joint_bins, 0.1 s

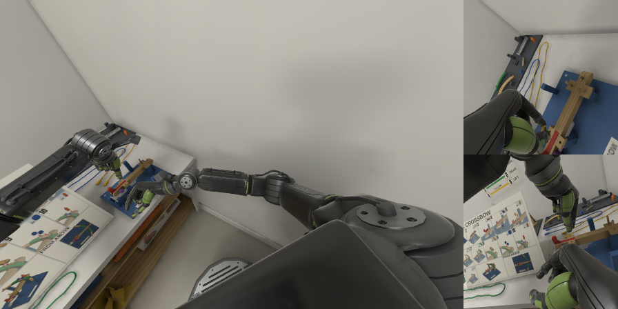R joints 41 12 -66 86 76 -29 35, 414 192 114, -42 79 -44, 88 48 2, 10, tips 15 29 124, 15 64 126, 7 43 74, -10 40 66, -21 39 60. L joints 69 35 -74 83 44 -86 57, 582 231 120, -20 14 -97, -95 -26 16, 0, tips 15 -37 125, 16 -57 126, 7 -44 68, -10 -41 60, -22 -40 54. Torso joints 458. Base. Head -24 49. Camera 96 -31 625, 60 -27 -75, -41 -91 0

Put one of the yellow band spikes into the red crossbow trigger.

128 128 128 128 128 128 128 25 128 128 128 128 128 128 128 128 128 128 128 128 128 128 128 123 135 133 135 129 137 135 0 128 128 128 128 128 128 128 128 128 128 128 128 128 128 128 128 128 128 128 128 128
